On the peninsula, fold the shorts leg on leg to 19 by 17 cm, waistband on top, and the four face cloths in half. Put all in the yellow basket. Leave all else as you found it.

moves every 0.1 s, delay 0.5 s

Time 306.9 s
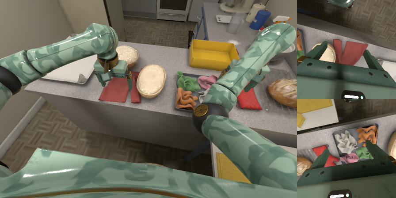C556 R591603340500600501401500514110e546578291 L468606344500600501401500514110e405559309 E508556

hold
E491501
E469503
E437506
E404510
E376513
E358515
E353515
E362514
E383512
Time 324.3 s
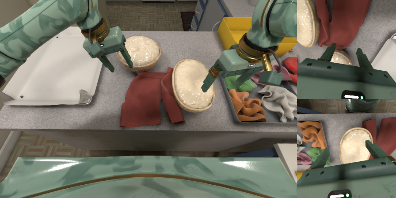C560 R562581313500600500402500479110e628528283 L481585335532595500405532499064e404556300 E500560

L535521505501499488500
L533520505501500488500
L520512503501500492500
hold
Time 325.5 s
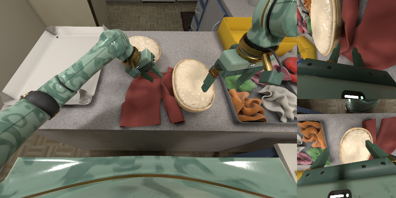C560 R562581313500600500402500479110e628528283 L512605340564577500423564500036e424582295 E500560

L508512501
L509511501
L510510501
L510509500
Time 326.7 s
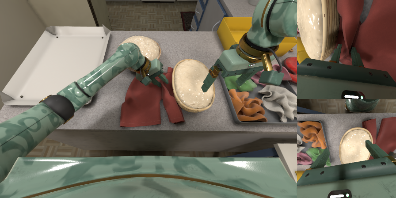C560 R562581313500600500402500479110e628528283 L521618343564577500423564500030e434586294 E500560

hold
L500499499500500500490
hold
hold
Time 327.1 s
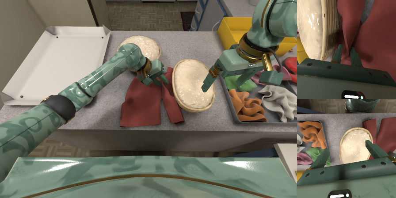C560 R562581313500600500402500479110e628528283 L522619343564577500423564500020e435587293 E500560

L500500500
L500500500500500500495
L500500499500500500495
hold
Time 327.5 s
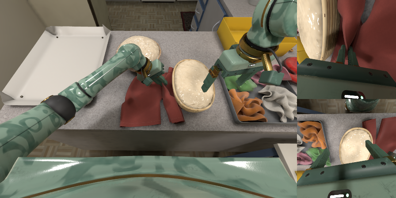C560 R562581313500600500402500479110e628528283 L522619343564577500423564499010e435587293 E500560

hold
L500499500
hold
hold
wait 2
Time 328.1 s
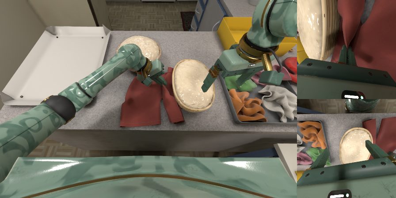C560 R562581313500600500402500479110e628528283 L522619343564577500423564499003e435587293 E500560

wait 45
L496490499
L493480499
L490475500
L489476500
L488478499
L487479499
L486481499e489494502
L484482500e489494501
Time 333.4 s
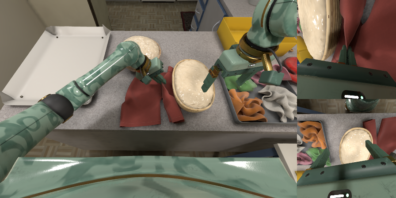C560 R562581313500600500402500479110e628528283 L521615343564577500423564499003e433585294 E500560

L483483499
L481483499
L480485499
L480486499
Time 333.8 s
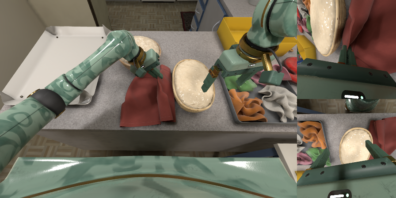C560 R562581313500600500402500479110e628528283 L516605343564577501423564499003e427582296 E500560

L488491499
hold
hold
hold
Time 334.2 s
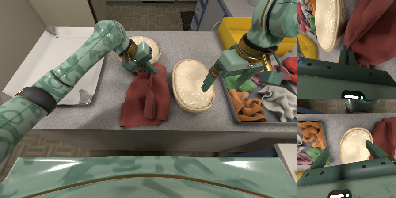C560 R562581313500600500402500480110e628528283 L509598342564577501423564499003e422579296 E500560

hold
hold
hold
hold
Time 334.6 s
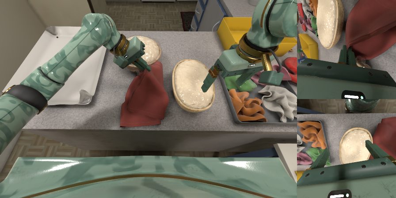C560 R562581313500600500402500480110e628528283 L503594342564577500423564499003e417577296 E500560

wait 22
L491506498
L482513497
L479515496
L481515497
L484515498
L486516498
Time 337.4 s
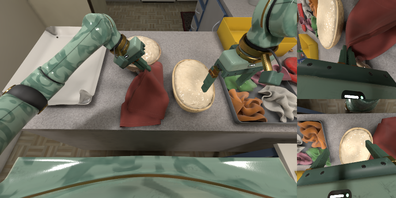C560 R562581313500600500402500479110e628528283 L503595342564577500423564499003e417577296 E500560

L486515498
L487515499
L489515499
L490515500e498508491
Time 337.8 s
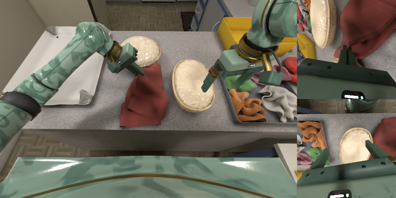C560 R562581313500600500402500479110e628528283 L496600341564577500423564499003e412579292 E500560

L491515500
L492515499
L493515499
L494514499
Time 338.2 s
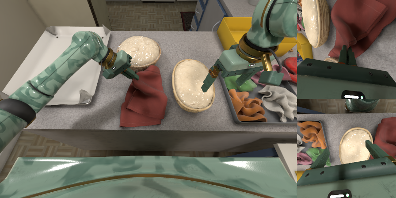C560 R562581313500600500402500479110e628528283 L490607340564577500423564499003e408582287 E500560

L496508500
hold
hold
L500500499
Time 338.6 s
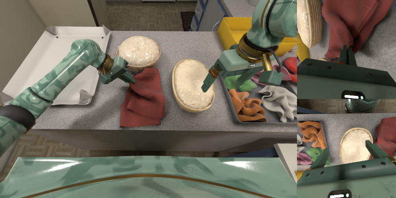C560 R562581313500600500402500479110e628528283 L486614340564577500423564499003e407585284 E500560

hold
hold
hold
hold
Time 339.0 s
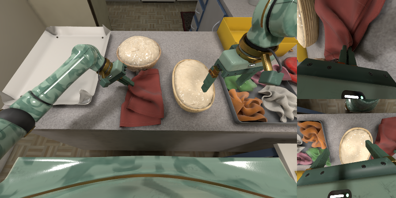C560 R562581313500600500402500479110e628528283 L484617340564577500423564499003e407586282 E500560

hold
hold
hold
hold
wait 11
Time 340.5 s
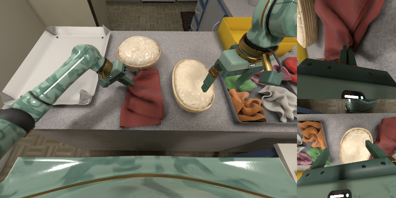C560 R562581313500600500402500479110e628528283 L484618340564577500423564499003e407586282 E500560

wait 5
L500499500500500500508
hold
L500500500500500500511
L500500499
hold
L495495499
L487489499500500500504
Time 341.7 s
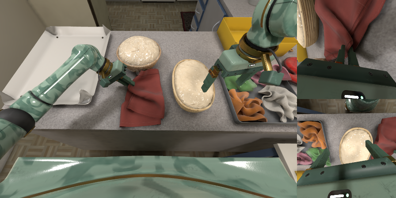C560 R562581313500600500402500479110e628528283 L484617340564577500423564499011e407586282 E500560

L480485498
L478484496
L482487492500503499500
L489493487500506498500
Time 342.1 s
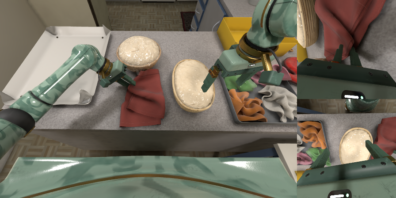C560 R562581313500600500402500479110e628528283 L484617340564577500423564499022e407586282 E500560

L494498479500508497500
L497500473499509497500
L498500468499510497500e491504485
L498500467499509497503
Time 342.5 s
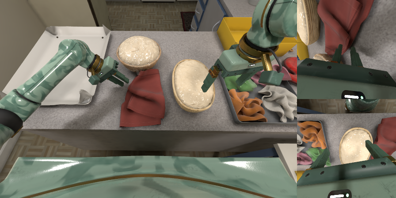C560 R562581313500600500402500479110e628528283 L476611339564577500423564500026e401582281 E500560

L499501471499509497500
L499501477499509497500
L501502483500507497500
L503504490500504499500
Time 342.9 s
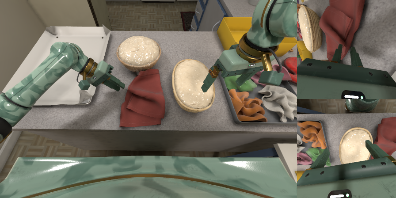C560 R562581313500600500402500479110e628528283 L474611330567574492426567508026e396581276 E500560

L506507494
L509510496
L512512498
L514514499
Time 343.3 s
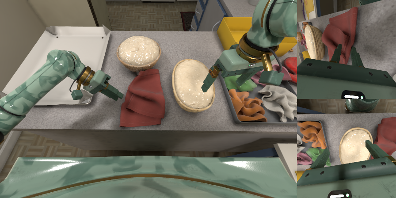C560 R562581313500600500402500480110e628528283 L473611318568571483431570517029e393582271 E500560

L511511499
hold
hold
hold
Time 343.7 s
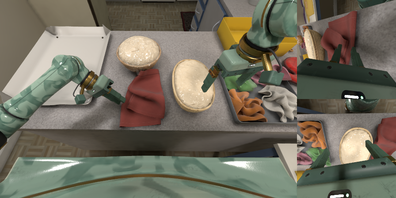C560 R562581313500600500402500480110e628528283 L476615316568571482432571518029e394584270 E500560

hold
L502497499502500506503
L503493498503500512507
L504492498504500515500
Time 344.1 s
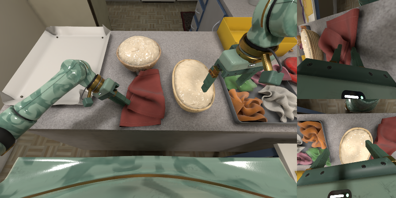C560 R562581313500600500402500479110e628528283 L480618316568571482432571518029e397587270 E500560

L503493498504500516504
L503495498504500516500
L503498498504500515500e511493518
L503500498504500515500
L503501498505501516500
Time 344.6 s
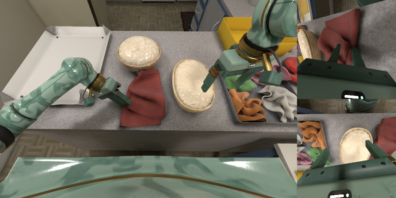C560 R562581313500600500402500479110e628528283 L481617316562577483426564520036e397585273 E500560

L503502498505501516500
L504503499504500516500
L502503499504500516500
L500503500504500515500
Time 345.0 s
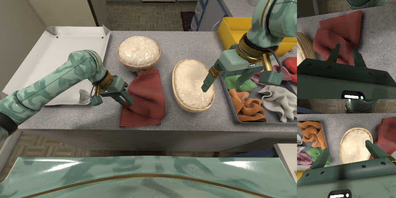C560 R562581313500600500402500479110e628528283 L482615315543590488413545522040e400581281 E500560

L499506500503500509500
L500509499501500504500
L500511499
L500509500500500500494
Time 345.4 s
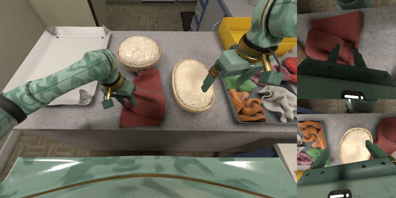C560 R562581313500600500402500480110e628528283 L484616314521598494406522525040e406577290 E500560

L499505499
L499501500500500499490
L498500500e499504497
L497500501500500500490
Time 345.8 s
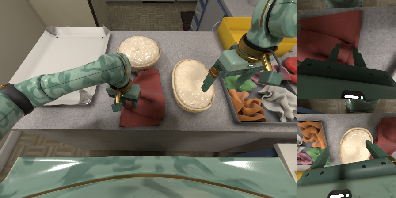C560 R562581313500600500402500479110e628528283 L483619315507600498403507525040e411575295 E500560

L496500501500500500490
L496499501500500500493
L496500500
L496500501500500500496
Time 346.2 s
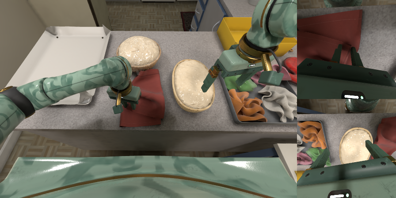C560 R562581313500600500402500479110e628528283 L483622315507600498404507525028e411576294 E500560

L496500501
L496500500
L497500500
hold
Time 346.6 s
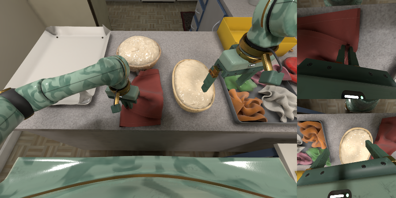C560 R562581313500600500402500479110e628528283 L482621315507600498404507525011e410577293 E500560

L499500500
hold
hold
L500492498
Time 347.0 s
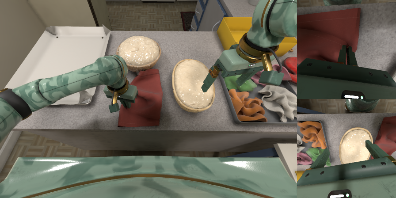C560 R562581313500600500402500479110e628528283 L480621315507600498404507525006e409577292 E500560

L500484495
L499482493500500500495
L499484493
L499487492
L499491491
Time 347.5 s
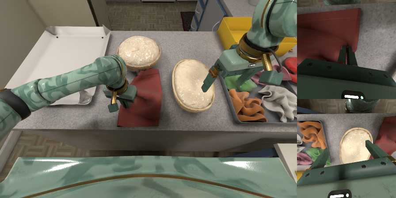C560 R562581313500600500402500479110e628528283 L480621315507600498404507525006e409576292 E500560

L499494489500497499500
L498496487499493498500
L497497484499492497500e491504491
L497498482499492496500
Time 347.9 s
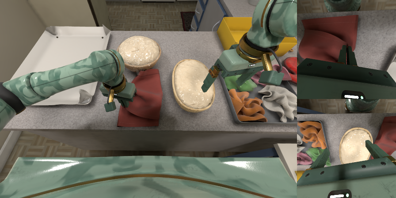C560 R562581313500600500402500479110e628528283 L480614313507600498404508525005e407572294 E500560

L496498482499492496500
L496498483499492497500
L497499485499492497500
L497500488500492497500
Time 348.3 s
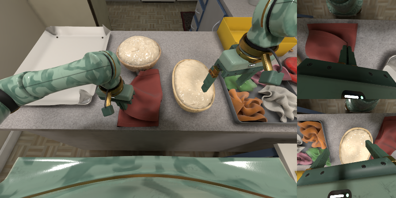C560 R562581313500600500402500479110e628528283 L479612308509600498402509519003e405570294 E500560

L497503491500495498500
L497507492
L498512494
L498514496
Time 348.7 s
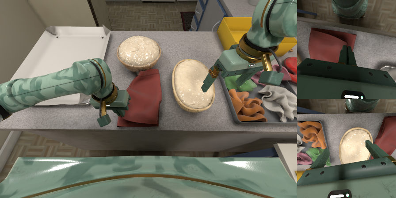C560 R562581313500600500402500479110e628528283 L478611301515599499401515508003e400572290 E500560

L499509498
L499503499
hold
hold
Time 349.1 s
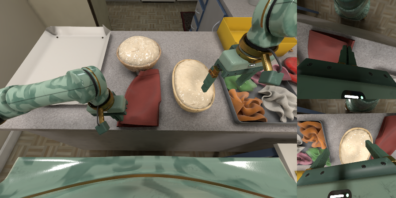C560 R562581313500600500402500480110e628528283 L476613297517599500401517502003e397573286 E500560

hold
L499505500
L499509499500499500510
L499507499
hold
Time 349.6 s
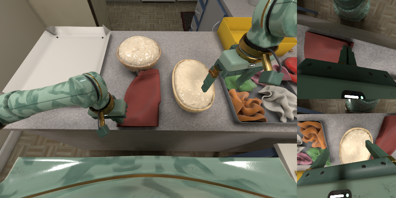C560 R562581313500600500402500480110e628528283 L476617296517599500401517502003e396575283 E500560

hold
L500500500500500500513
hold
L499499499
L498492499
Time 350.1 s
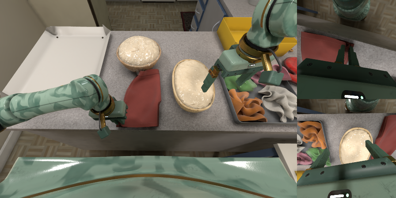C560 R562581313500600500402500479110e628528283 L476619296517599500401517501013e396577282 E500560

L497482500500500500504
L495471500e495484509
L493465500
L495475499
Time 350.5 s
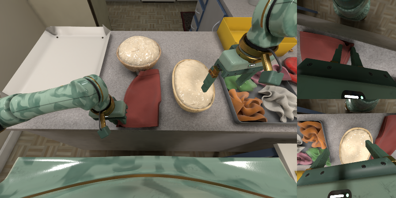C560 R562581313500600500402500479110e628528283 L476620296517599500401517501026e396577282 E500560

hold
hold
L500500500
R497499501500498500493 L499499500500501500503
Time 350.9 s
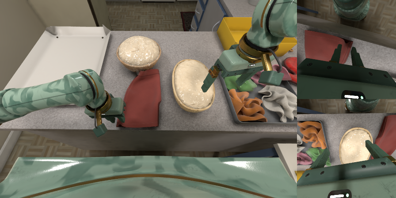C560 R562581313500600500402500479110e628528283 L474613296517599500401517501030e395573284 E500560

R484499505500492500500 L495493501
R470500510500486500494 L491488502501502500500
R463500513500483500500 L487486503501503499500
R463501513500482500493 L487487502500503500500
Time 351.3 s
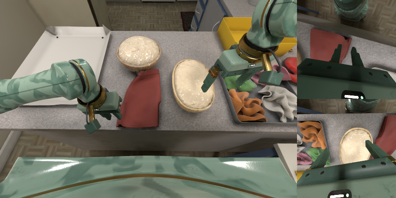C560 R562581313500600500402500480110e628528283 L473606296517599500401517501030e394568286 E500560

R465501512501482501500 L488487502501503500500
R466501512501482501493 L488487502501503500504
R468501512501482501500 L487487502
R468501511501482500494 L486488502500502500500
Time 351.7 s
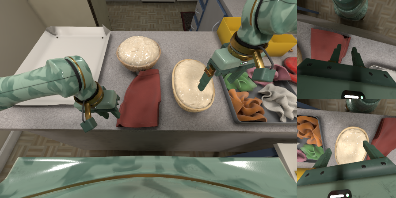C560 R556581315500600500405500469097e623528289 L471604297517599500401517503033e392566286 E500560

R470502510500482500500 L486489502501503500500
R471502510500482501493 L486489501501503500503
R473502509501482501500e476512512 L486490501500503500500
R475503508501483501497 L486491501500503500500
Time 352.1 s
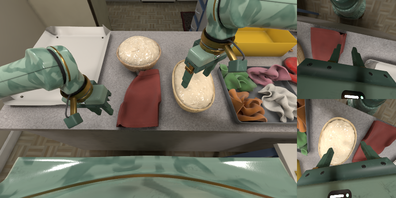C560 R541582320500600500416500445083e610528300 L466598298518598500402517507037e387561283 E500560

R476504508501485500500 L486492502501503500500e490496488
R476505508501486500496 L486492502501503499500
R477507508501487500500 L486492501501504498500
R478510507500487500497 L486492501501504498500
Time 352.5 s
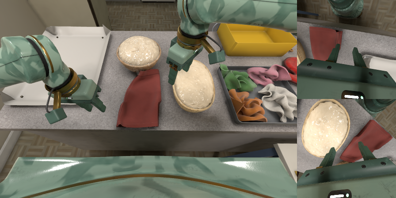C560 R528583325500600499434500425070e598530308 L460593298518598501402517511040e382556280 E500560

R479513506500487501500 L486493501501504498500
R480514506501487501497 L485494502501504498500
R481516506501487500500 L485494502501503498500
R481518506501487500496 L485493501501503498500
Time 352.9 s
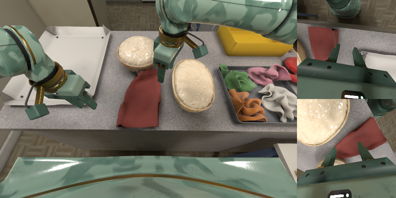C560 R517584328500600500453500412063e588535312 L454590299518598501403518516040e378553274 E500560

R483519505501488500500 L484494501501504498500
R484520504500488501497 L484495501501504498500
R485520504500487501500e484523497 L484496501501504498500
R487520504501488500500 L485496501501503499500
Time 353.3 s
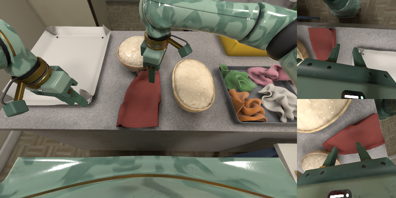C560 R508590332500600500471500404057e578540314 L448587300521598501405521522040e373550267 E500560

R492513502501492500500 L491497500500502499500
L497499499500501500500
hold
hold
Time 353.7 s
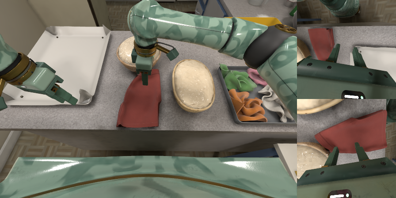C560 R501598334500600500489500401050e570547314 L441584300525597501407523528040e369545259 E500560

hold
R500509499
R501517498
R501521498500499500500
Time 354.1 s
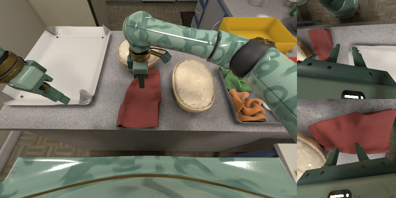C560 R497603335500600500501500400050e566553313 L437583301526597501408525531040e368542254 E500560

R501521498
R501521498500498500500
R501521498
R501520498
